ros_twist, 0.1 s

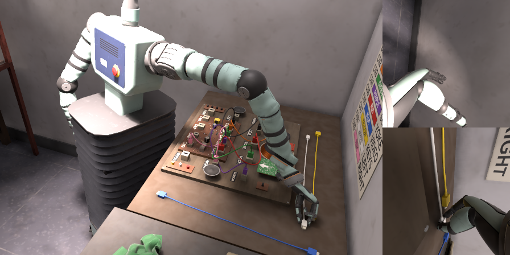R 141 -800 811, -60 -37 -71, 52 -86 1, 4, tips 12 29 105, 12 54 108, 5 37 62. L 52 303 646, 94 1 34, -27 -61 74, 81, tips 13 10 103, 18 -89 104, 3 -90 105. Base. Camera -593 -1050 1613, 56 61 -56, 76 -65 4

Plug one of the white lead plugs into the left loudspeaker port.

right_twist: {linear: {x: 0.000, y: 0.000, z: 0.000}, angular: {x: 0.00, y: 0.00, z: 0.00}}
right_gripper: {position: 0.000}
right_thumb: {thumb_x: -0.001, thumb_y: 0.046, thumb_z: -0.017}
right_index: {index_x: 0.001, index_y: -0.048, index_z: -0.032}
right_middle: {middle_x: 0.000, middle_y: 0.000, middle_z: -0.011}
left_twist: {linear: {x: 0.000, y: 0.000, z: 0.000}, angular: {x: 0.00, y: 0.00, z: 0.00}}
left_gripper: {position: 0.081}
left_thumb: {thumb_x: 0.000, thumb_y: 0.000, thumb_z: 0.000}
left_index: {index_x: 0.000, index_y: 0.000, index_z: 0.000}
left_middle: {middle_x: 0.000, middle_y: 0.000, middle_z: 0.000}
cmd_vel: {linear: {x: 0.000, y: 0.000}, angular: {z: 0.00}}
